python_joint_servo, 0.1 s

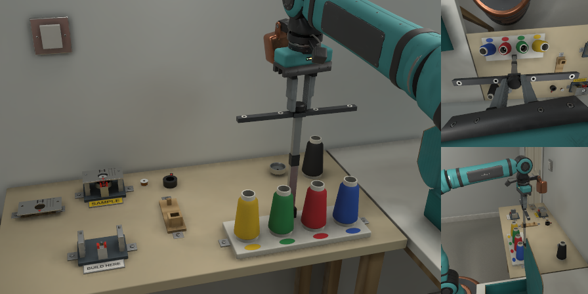R joints 12 -6 91 0 95 -4, 574 -111 303, 0 0 -100, 15 99 0, 27. Camera -184 581 734, 74 -48 -47, -54 -84 1
arm.servo_j([0.214, -0.109, 1.592, 0.002, 1.658, -0.062])
arm.gripper.move(0.027)

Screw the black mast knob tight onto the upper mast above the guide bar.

arm.servo_j([0.213, -0.109, 1.593, -0.001, 1.657, 0.628])
arm.gripper.move(0.016)
